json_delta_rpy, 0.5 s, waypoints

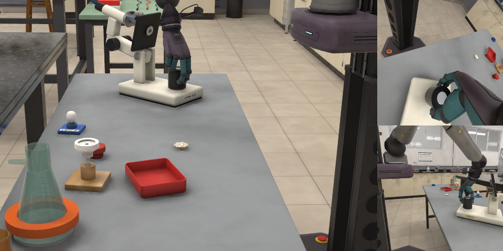R 438 -243 84, 8 -29 -95, -24 92 -30, 52, tips 16 13 124, 25 80 125, 6 80 125, -10 43 56, -22 42 51. Camera 787 1499 529, -20 -92 -33, -98 21 1

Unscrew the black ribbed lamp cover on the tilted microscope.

{"arm": {"position": {"x": -0.7, "y": -1.2, "z": 0.1}, "rotation": {"roll": -0.3, "pitch": 0.4, "yaw": 21.2}, "grip": 0.39, "thumb": {"thumb_x": 1.8, "thumb_y": 28.7, "thumb_z": -6.0}, "index": {"index_x": -1.9, "index_y": -16.7, "index_z": -2.5}, "middle": {"middle_x": 0.2, "middle_y": -15.2, "middle_z": -3.6}, "ring": {"ring_x": 0.2, "ring_y": -0.5, "ring_z": 0.0}, "little": {"little_x": 0.6, "little_y": -0.4, "little_z": 0.4}}}
